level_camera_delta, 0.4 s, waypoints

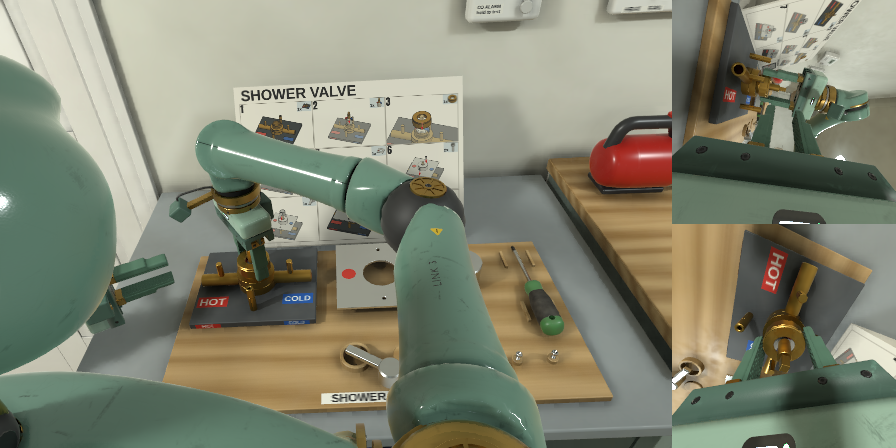R -161 523 571, 1 100 0, -56 0 83, 53. L -285 484 515, 90 0 44, 0 -100 0, 26. Base. Camera 599, -3 62 78, 100 5 0

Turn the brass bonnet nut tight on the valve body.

R503499500502603500494 L500500499500501501499 B500500500
